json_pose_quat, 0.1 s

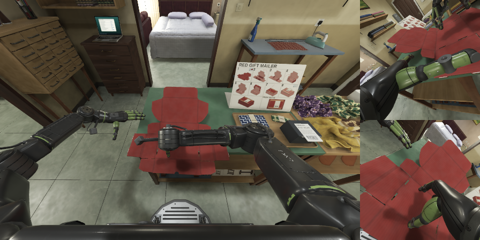R 398 59 875, -5 -1 -100, 100 7 -5, 92, tips 15 -8 124, 23 97 127, 6 102 125, -10 40 66, -21 39 60. L 540 299 832, 12 -25 -96, -39 88 -28, 96, tips 122 -1 31, 26 -143 97, 4 -154 102, -18 -145 97, -39 -125 83. Base. Head 0 49. Camera 101 3 1400, 66 0 -75, 0 -100 0
{"right": {"position": [0.398, 0.059, 0.875], "rotation": [0.017, -0.681, -0.732, 0.021], "gripper": 0.092, "thumb": [0.015, -0.008, 0.124], "index": [0.023, 0.097, 0.127], "middle": [0.006, 0.102, 0.125], "ring": [-0.010, 0.040, 0.066], "little": [-0.021, 0.039, 0.060]}, "left": {"position": [0.540, 0.299, 0.832], "rotation": [0.031, -0.204, 0.969, -0.137], "gripper": 0.096, "thumb": [0.122, -0.001, 0.031], "index": [0.026, -0.143, 0.097], "middle": [0.004, -0.154, 0.102], "ring": [-0.018, -0.145, 0.097], "little": [-0.039, -0.125, 0.083]}, "base": [0.000, 0.000, 0.000], "head": [0.001, 0.852]}

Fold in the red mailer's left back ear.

{"right": {"position": [0.403, 0.048, 0.872], "rotation": [0.015, -0.622, -0.782, 0.016], "gripper": 0.085, "thumb": [0.015, -0.003, 0.124], "index": [0.024, 0.100, 0.125], "middle": [0.006, 0.097, 0.125]}, "left": {"position": [0.539, 0.299, 0.828], "thumb": [0.122, 0.000, 0.032], "index": [0.027, -0.143, 0.097], "middle": [0.004, -0.154, 0.101]}}
